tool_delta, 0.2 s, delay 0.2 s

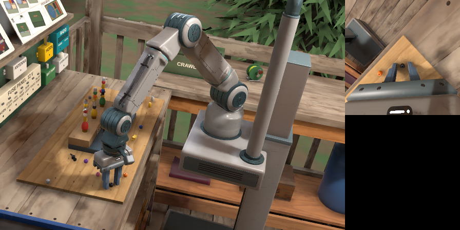R -79 839 1038, 0 100 0, -76 0 -65, 30. Base. Camera 865, 7 48 87, 99 -14 0

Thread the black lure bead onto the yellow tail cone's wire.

R500500500500500500470 B500500500
